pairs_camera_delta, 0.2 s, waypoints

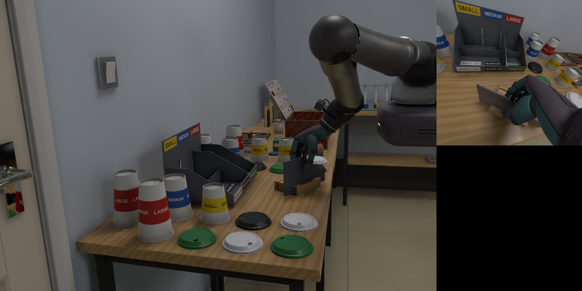R 253 60 1204, -20 98 -4, -66 -10 75, 22, tips 15 28 124, 21 65 125, 4 65 125, -12 66 122, -28 68 109. Base. Camera 427, -5 -97 -22

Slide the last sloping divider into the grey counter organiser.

position x=+0 y=+0 z=+0 grip=-22 thumb thumb_x=+1 thumb_y=+13 thumb_z=-1 index index_x=+0 index_y=-8 index_z=+0 middle middle_x=+0 middle_y=-10 middle_z=-1 little little_x=+0 little_y=-1 little_z=+0 | base forward=+0 left=+0 turn_left=+0.0
